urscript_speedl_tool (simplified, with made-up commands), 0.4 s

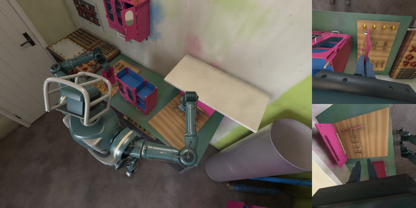R 214 846 479, 4 97 24, -66 21 -72, 20. L -390 939 885, 5 99 14, -69 -7 72, 4. Base. Camera 1234, 3 86 51, 100 -3 0

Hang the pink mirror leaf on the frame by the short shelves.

right: speedl(in_tool([0.000, 0.000, 0.000, 0.00, 0.00, 0.00]), a=5)
right: rq_move(209)
left: speedl(in_tool([0.142, -0.124, -0.121, -0.03, 0.16, 0.65]), a=5)
left: rq_move(255)
set_base([0.000, 0.000, 0.000])
